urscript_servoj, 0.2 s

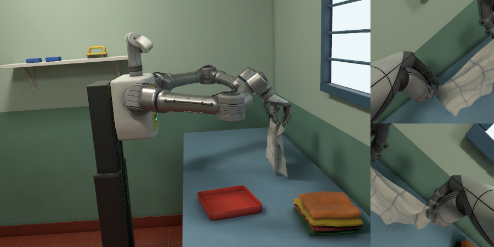R joints 76 43 -67 106 51 -79 71, 709 -54 1082, 0 0 -100, 99 14 0, 0, tips 18 46 132, 25 62 135, 7 61 135, -11 57 131. L joints 79 55 -75 110 55 -71 73, 709 137 1081, 0 0 -100, -99 10 0, 0, tips 18 -48 132, 25 -61 135, 6 -58 134, -11 -55 131. Torso joints 764. Base. Camera 298 -1704 1482, -2 98 -22, 100 0 -7
servoj([1.3315, 0.7421, -1.1719, 1.8413, 0.8900, -1.3864, 1.2444]) # right
rq_move(255) # right
set_thumb([0.018, 0.046, 0.132]) # right
set_index([0.025, 0.062, 0.135]) # right
set_middle([0.007, 0.061, 0.135]) # right
set_ring([-0.011, 0.057, 0.131]) # right
servoj([1.3833, 0.9581, -1.3044, 1.9190, 0.9632, -1.2394, 1.2699]) # left
rq_move(255) # left
set_thumb([0.018, -0.048, 0.132]) # left
set_index([0.025, -0.061, 0.135]) # left
set_middle([0.006, -0.058, 0.134]) # left
set_ring([-0.011, -0.055, 0.131]) # left
set_torso([0.764])
set_base([0.000, 0.000, 0.0000])

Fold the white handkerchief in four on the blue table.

servoj([1.2931, 0.7380, -1.1879, 1.8560, 0.8439, -1.3722, 1.2631]) # right
set_thumb([0.018, 0.056, 0.128]) # right
set_index([0.023, 0.054, 0.132]) # right
set_middle([0.006, 0.057, 0.133]) # right
servoj([1.3409, 0.9537, -1.3160, 1.9372, 0.9048, -1.2306, 1.3010]) # left
set_thumb([0.018, -0.058, 0.128]) # left
set_index([0.023, -0.052, 0.132]) # left
set_middle([0.006, -0.056, 0.133]) # left
set_base([0.000, 0.000, 0.0002])
